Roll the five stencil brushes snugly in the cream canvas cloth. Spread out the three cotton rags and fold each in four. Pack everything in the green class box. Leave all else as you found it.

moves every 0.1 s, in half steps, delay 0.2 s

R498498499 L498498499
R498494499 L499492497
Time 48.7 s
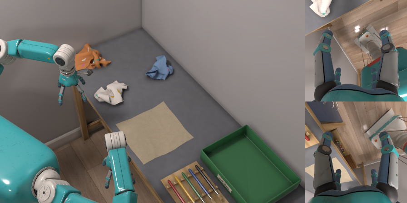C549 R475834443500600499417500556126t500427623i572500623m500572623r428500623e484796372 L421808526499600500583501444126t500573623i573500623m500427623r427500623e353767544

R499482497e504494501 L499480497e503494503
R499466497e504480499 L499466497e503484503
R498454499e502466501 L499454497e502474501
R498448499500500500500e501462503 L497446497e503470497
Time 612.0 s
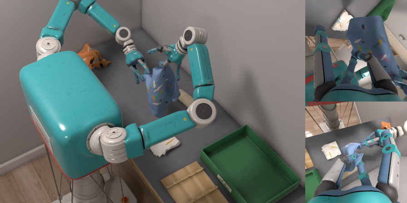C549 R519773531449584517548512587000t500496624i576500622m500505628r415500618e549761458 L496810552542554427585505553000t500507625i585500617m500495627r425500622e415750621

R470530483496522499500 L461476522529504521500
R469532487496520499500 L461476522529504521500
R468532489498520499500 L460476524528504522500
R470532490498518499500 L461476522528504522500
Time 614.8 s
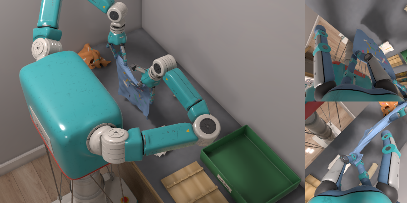C549 R499796526461586533581515557000t500496624i576500622m500505628r415500618e553770448 L467796571494598482583515553000t500507625i585500617m500495627r425500622e408714604

hold
hold
hold
hold
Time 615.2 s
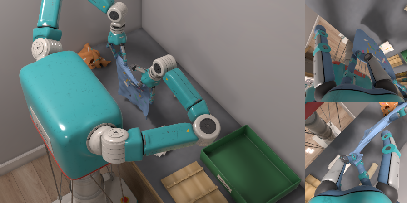C549 R499796526461586533581515557000t500496624i576500622m500505628r415500618e553770448 L467796571494598482583515553000t500507625i585500617m500495627r425500622e408714604

R496504492 L492506497499500502500
R491512490496498501500 L486516493498500506500
R487516489492498504500 L484520490497500508500
R487518489490498503500 L484522490497502508500
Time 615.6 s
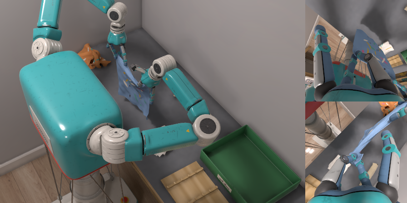C549 R499797526461586533581515557000t500496624i576500622m500505628r415500618e553770448 L467796571494598482583515553000t500507625i585500617m500495627r425500622e408714604

R485520488490498503500 L482522490497502508500
R483520488492496504500 L481522489500500506500
R483520488493496502500 L482524490500500506500
R485520488493498502500 L485524488498500506500
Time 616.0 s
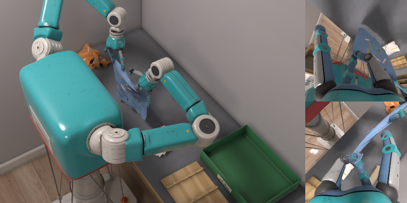C549 R495801524459587528580520557000t500496624i576500622m500505628r415500618e552773450 L463801569488597480583521553000t500507625i585500617m500495627r425500622e411715604

R488522492 L486526491498500506500
R492524493497498501500 L489528494
R496526494 L493528495
R499528496 L497528497e515518512
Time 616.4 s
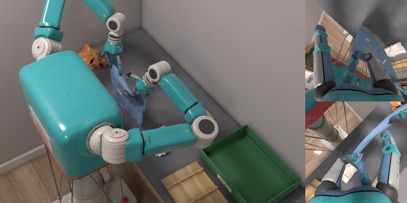C549 R492806523457587524579524557000t500496624i576500622m500505628r415500618e552776450 L460806567484597480581524553000t500507625i585500617m500495627r425500622e414716605

R504526499 L502528501e512528519
R508526503 L505528504e516526514
R509524505 L506528506
R511524506 L509526505
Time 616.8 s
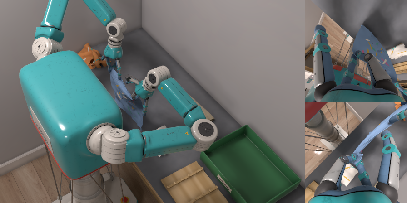C549 R492813522456587523578524558000t500496624i576500622m500505628r415500618e551779450 L460812566484597480581524553000t500507625i585500617m500495627r425500622e417719607

R509522503 L507522505
R509516503 L507518505
R506508502 L504510501
hold
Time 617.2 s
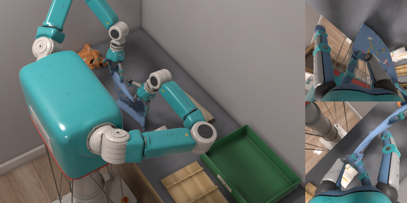C549 R493818523456587523578524558000t500496624i576500622m500505628r415500618e551783449 L462818568483597480581525553000t500507625i585500617m500495627r425500622e421723608

hold
hold
hold
hold
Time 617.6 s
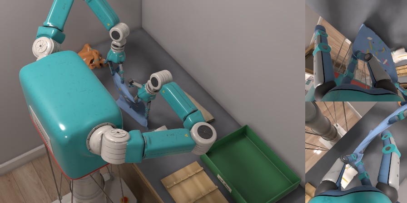C549 R494820524456587523578524558000t500496624i576500622m500505628r415500618e551783449 L463820568484597480581524553000t500507625i585500617m500495627r425500622e422723608

hold
hold
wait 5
R506506502 L505506504
R513514506 L512516508497502501500
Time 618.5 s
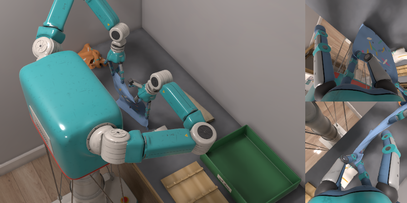C549 R494820524456587523578524558000t500496624i576500622m500505628r415500618e551783449 L463820568484597480581525553000t500507625i585500617m500495627r425500622e422724608

R519524513497500501500 L519524513497502503500
R524530517496500501500 L524530517498500506500
R525532519496500501500 L526534517498500506500
R526532517496498501500 L526534517497500503500
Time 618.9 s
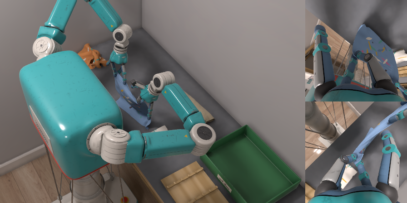C549 R498825526456587521578525558000t500496624i576500622m500505628r415500618e550786450 L466825570481596478581528552000t500507625i585500617m500495627r425500622e427728609

R526534517 L528534518497500503500
R525534519498500499500 L528534518499500504500
R527534520496500501500 L526534517499500504500
R528532518 L526534517497500503500
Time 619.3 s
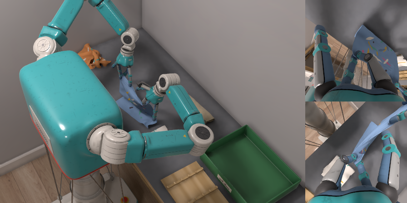C549 R504833530455587519577527557000t500496624i576500622m500505628r415500618e549789452 L472833574478595476580531551000t500507625i585500617m500495627r425500622e434736610

R526532517496498499500 L528534518497500503500
R527532520 L528532518497500503500
R527530520496500499500 L528530518499500504500
R527530520495500496500 L530530519499500504500
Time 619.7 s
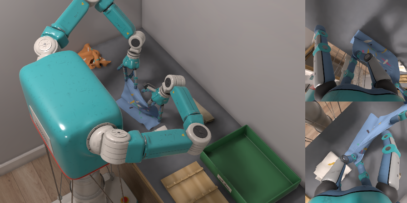C549 R509840534455588516577529557000t500496624i576500622m500505628r415500618e547791454 L478840578476594474579534550000t500507625i585500617m500495627r425500622e438742610

R527530520 L530530519496500505500
R527530520497500497500 L530532519496500505500
R527530520495500496500 L530532519
R529530521495498496500 L530530519499500504500
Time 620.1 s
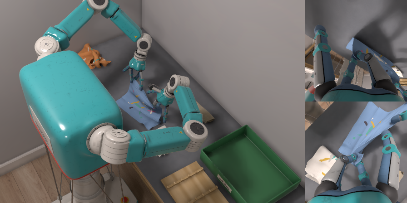C549 R516847538456589514577529557000t500496624i576500622m500506628r415500618e545793459 L484847582472592472578539549000t500507625i585500617m500495627r425500622e444750609

R529530521497498497500 L527528520497500503500
R527530520497500497500 L529530521497500503500
R529530521496500494500 L531530521498500506500
R529528521496500492500 L531530519498500506500
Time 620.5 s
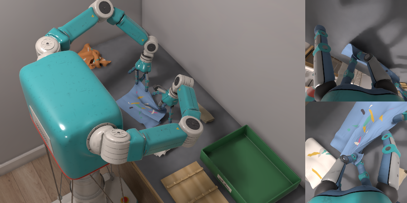C549 R523855543458590510577529556000t500496624i576500622m500506628r415500618e540795467 L492855587469590470577542548000t500507625i585500617m500495627r425500622e450763606

R530526523497500490500 L531528519496500505500
R530524523498500489500 L531524521496500505500
R530522523498500487500 L533522522
R528520522498500487500 L533518522499500502500
